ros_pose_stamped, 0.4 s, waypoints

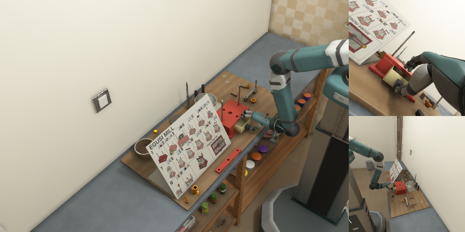R 99 -423 75, 4 -67 -74, 3 -74 67, 60, tips 15 9 124, 24 84 126, 6 84 125. Base. Camera 1180 177 1378, -49 -51 -71, -66 75 -8
pose: {position: {x: 0.0987, y: -0.4234, z: 0.0753}, orientation: {x: 0.933, y: 0.022, z: 0.015, w: 0.358}}
gripper: {position: 0.0597}
thumb: {thumb_x: 0.0149, thumb_y: 0.0094, thumb_z: 0.1245}
index: {index_x: 0.0242, index_y: 0.0841, index_z: 0.1256}
middle: {middle_x: 0.0062, middle_y: 0.0841, middle_z: 0.1251}
base: {forward: 0.0000, left: 0.0000, turn_left: 0.000}

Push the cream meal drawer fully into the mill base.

pose: {position: {x: 0.0985, y: -0.4565, z: 0.0755}, orientation: {x: 0.934, y: 0.021, z: 0.016, w: 0.357}}
index: {index_x: 0.0242, index_y: 0.0842, index_z: 0.1256}
middle: {middle_x: 0.0061, middle_y: 0.0842, middle_z: 0.1251}
base: {forward: 0.0001, left: 0.0000, turn_left: 0.000}
